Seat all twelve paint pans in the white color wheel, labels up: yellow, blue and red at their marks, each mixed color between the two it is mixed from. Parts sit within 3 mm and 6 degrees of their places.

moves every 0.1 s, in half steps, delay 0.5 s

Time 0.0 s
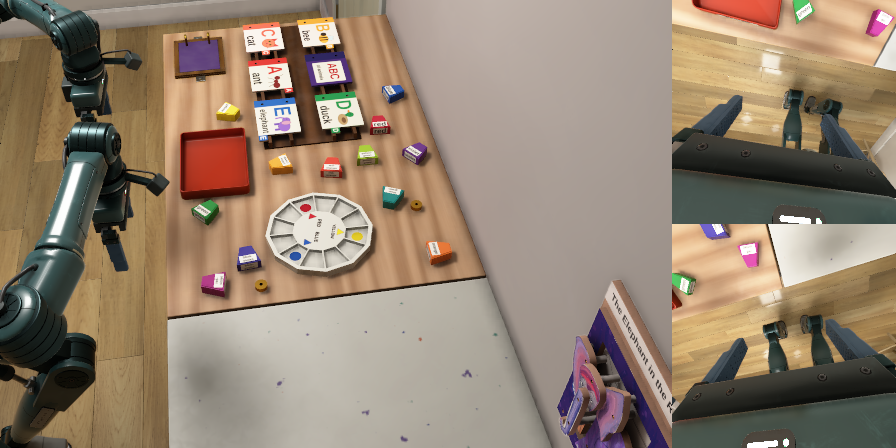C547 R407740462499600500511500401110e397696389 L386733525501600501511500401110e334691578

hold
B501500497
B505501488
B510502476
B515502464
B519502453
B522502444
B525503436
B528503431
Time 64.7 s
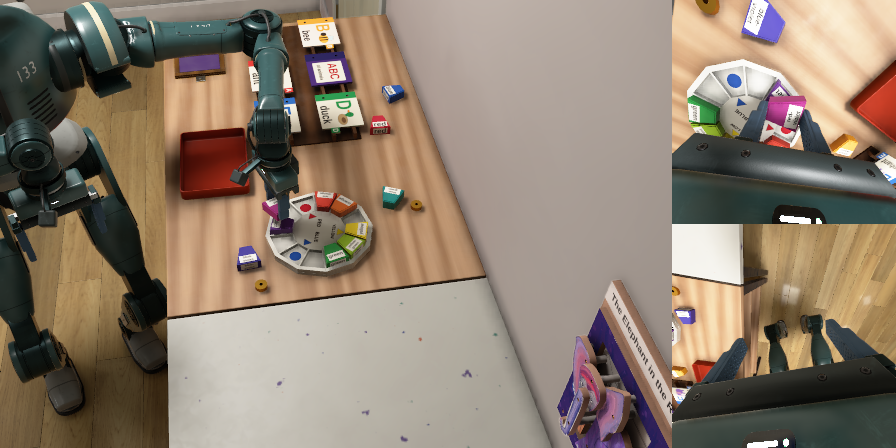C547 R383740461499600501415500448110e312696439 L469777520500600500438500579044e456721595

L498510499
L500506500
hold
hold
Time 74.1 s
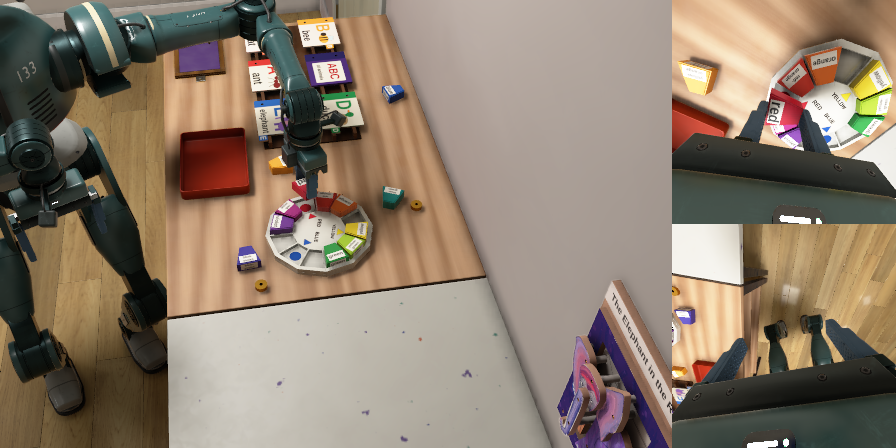C547 R383740461499600501415500448110e312696439 L480777530500600500539500408044e454718601

hold
hold
L499506502498500499500
L499512502
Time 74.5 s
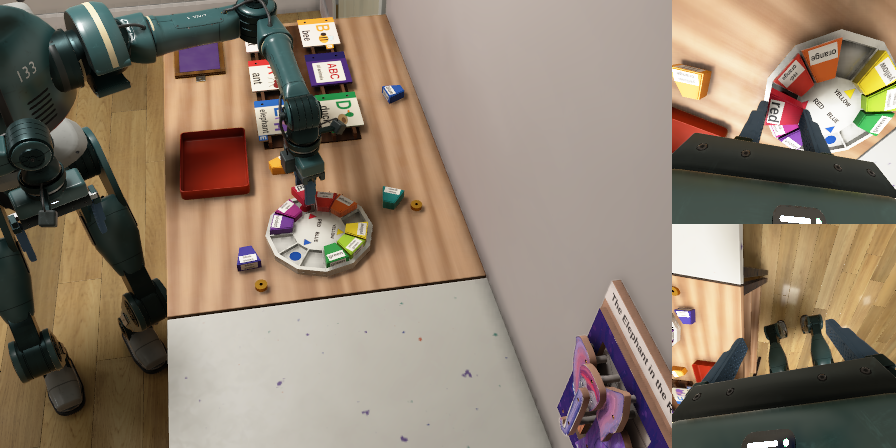C547 R383740461499600501415500448110e312696439 L480780530500600500538500408044e454719600

L499518502497500500500
L500522500
L500522500
L500518500
L500516500
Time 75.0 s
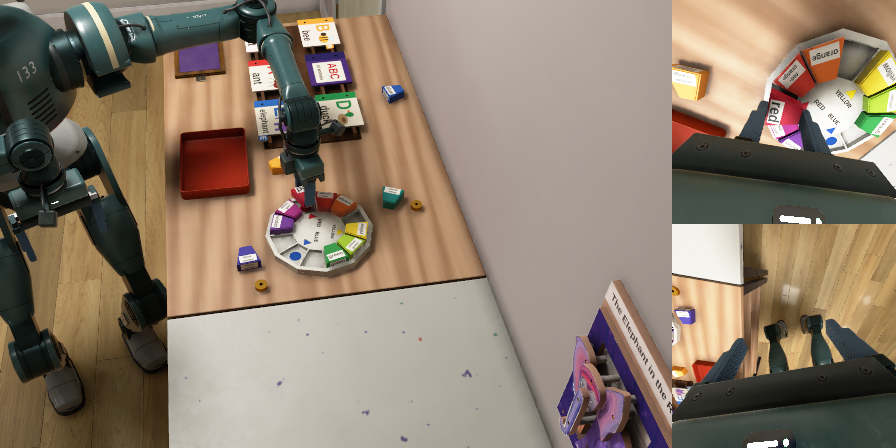C547 R383740461499600501415500448110e312696439 L480782530501600500539499408044e454719601

L500512500
L500506500
hold
hold
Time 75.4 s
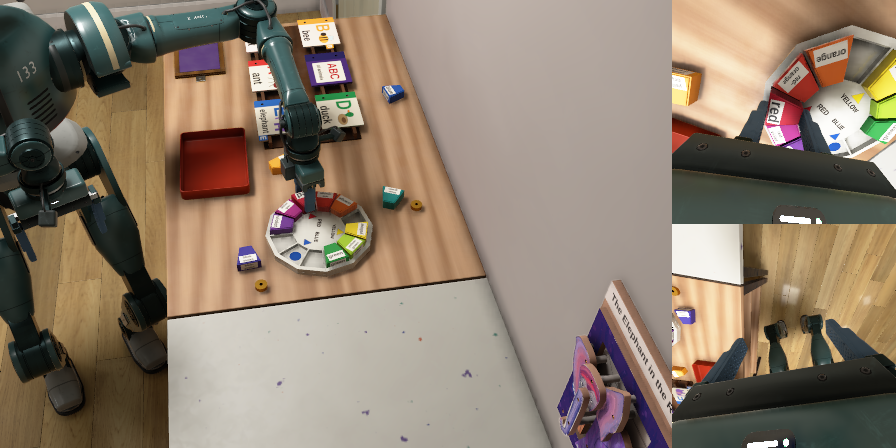C547 R383740461499600501415500448110e312696439 L480786530500600499539499408044e454719601

L500504500500500500512
hold
L502500501
hold
L500494500
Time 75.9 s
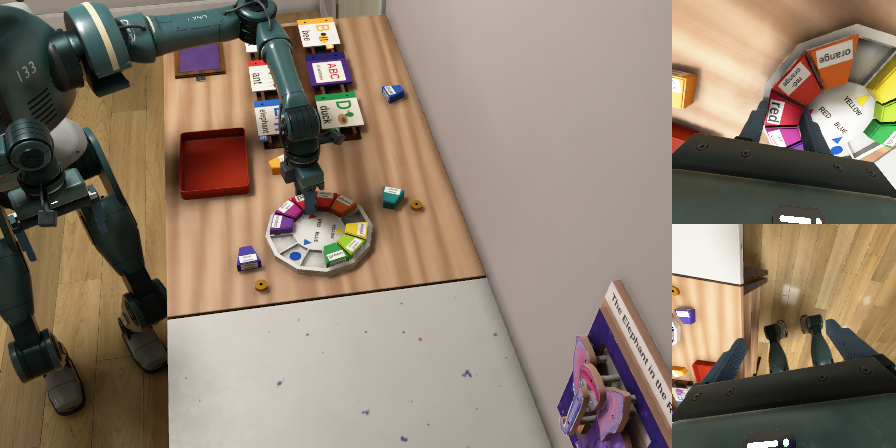C547 R383740461499600501415500448110e312696439 L480787530501600498539498408044e454719601

L500486500
L508472513501498498500
L517458533
L531460561502496497503
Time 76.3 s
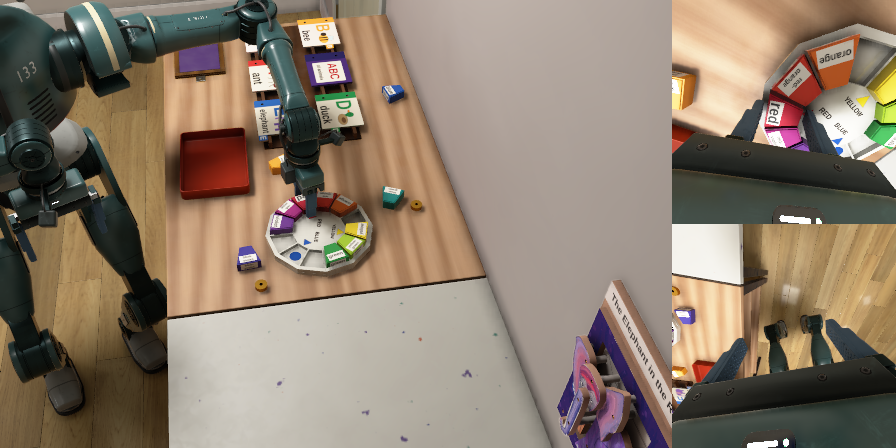C547 R383740461499600501415500448110e312696439 L480788530501600498539498408056e454719601

L543476588502494494500
L553490606502494494500e468466556
L557496614504492495500e467476550
L558498615504492495500e468478541
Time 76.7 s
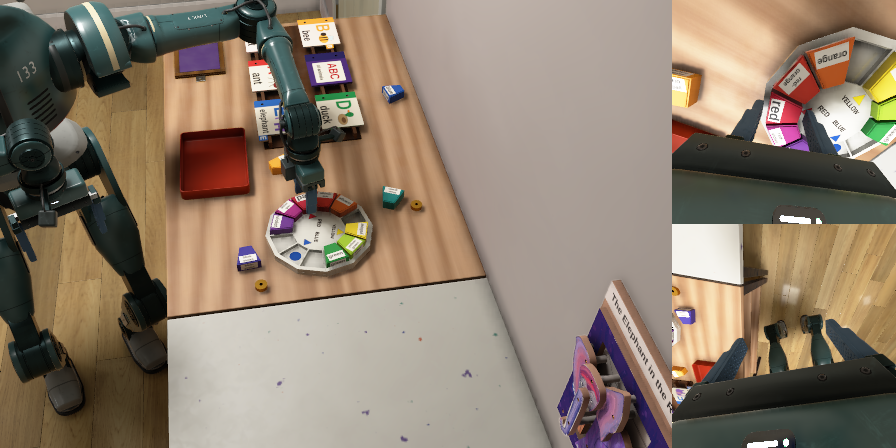C547 R383740461499600501415500448110e312696439 L481783532501600499539499408056e453717603

L559500618505492494500
L557500616505494494500
L558498615505494494500
L558498615505492494500
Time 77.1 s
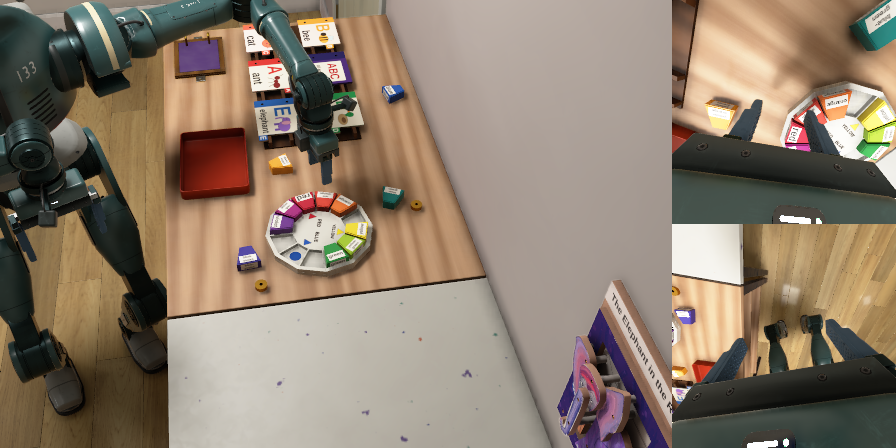C547 R383740461499600501415500448110e312696439 L491779552505600501543498410059e446710614

L558500615505492494500
L558500615505494494500
L558500615505494494500
L558502615505492494500e511518488
